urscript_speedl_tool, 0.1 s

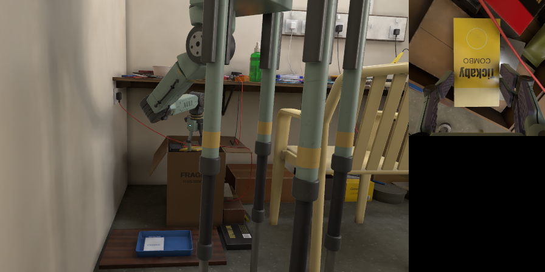R -30 337 1518, 1 98 18, 74 -13 66, 77. Camera 764, 1 18 98, 100 -3 0

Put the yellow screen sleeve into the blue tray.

speedl(in_tool([-0.119, -0.035, -0.070, 0.01, 0.05, 0.01]), a=5)
rq_move(112)
